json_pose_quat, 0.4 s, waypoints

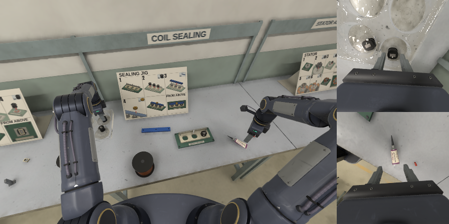R 443 -414 108, 0 0 -100, 80 -60 0, 60. L 622 411 46, 0 0 -100, 91 41 0, 41. Base. Head 0 49. Camera 52 0 741, 66 0 -75, 0 -100 0
{"right": {"position": [0.443, -0.414, 0.108], "rotation": [0.002, -0.896, -0.445, 0.000], "gripper": 0.060}, "left": {"position": [0.622, 0.411, 0.046], "rotation": [0.001, 0.545, 0.838, 0.002], "gripper": 0.041}, "base": [0.000, 0.000, 0.000], "head": [0.000, 0.852]}

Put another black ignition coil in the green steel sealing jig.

{"right": {"position": [0.443, -0.414, 0.107]}, "left": {"position": [0.621, 0.410, 0.031]}, "head": [-0.003, 0.851]}
